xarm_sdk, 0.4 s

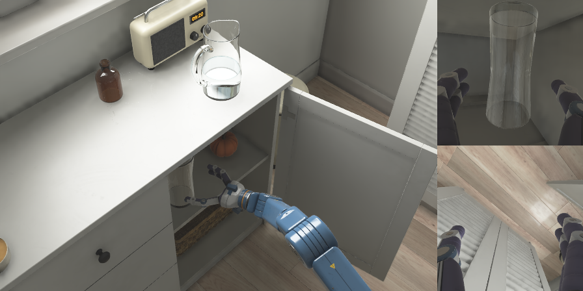R 660 -225 602, 0 0 -100, 0 100 0, 126, tips 0 -75 146, 12 74 147, -12 74 147. L 679 685 554, 49 85 -17, -87 50 0, 118, tips 0 68 145, 12 -67 147, -12 -67 147. Camera -359 626 1879, 67 0 -74, 0 -100 0
right.set_servo_cartesian([660.3, -225.3, 601.8, 180.0, -0.2, 180.0])
right.set_gripper_position(850)
right.move_thumb(0.0, -74.9, 145.6)
right.move_index(11.5, 73.6, 146.7)
right.move_middle(-11.5, 73.6, 146.7)
left.set_servo_cartesian([679.1, 684.9, 554.4, -179.4, 80.1, -119.4])
left.set_gripper_position(798)
left.move_thumb(0.0, 68.4, 145.5)
left.move_index(11.5, -66.8, 146.7)
left.move_middle(-11.5, -67.5, 146.9)

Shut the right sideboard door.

right.set_servo_cartesian([660.3, -225.3, 601.9, 180.0, -0.1, 180.0])
left.set_servo_cartesian([688.5, 660.5, 578.3, -180.0, 77.5, -120.2])
left.set_gripper_position(801)
left.move_thumb(0.0, 69.0, 145.4)
left.move_index(11.5, -67.2, 146.6)
left.move_middle(-11.5, -67.8, 146.8)
